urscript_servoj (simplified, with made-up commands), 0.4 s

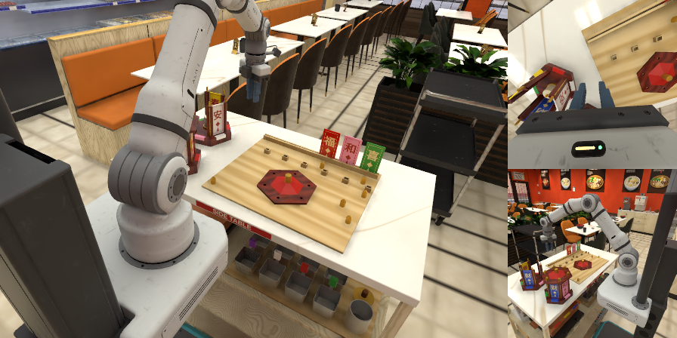R joints -10 36 83 0 60 32, 659 106 1106, 0 0 -100, -38 -92 0, 24. Torso joints 606. Base. Camera -255 -366 1528, 73 36 -58, 48 -88 6
servoj([-0.1741, 0.6305, 1.4512, 0.0031, 1.0551, 0.5634])
rq_move(199)
set_torso([0.606])
set_base([0.000, 0.000, 0.0000])

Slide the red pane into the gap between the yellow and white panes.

servoj([0.0074, 0.6353, 1.4635, -0.0073, 1.0345, 0.8782])
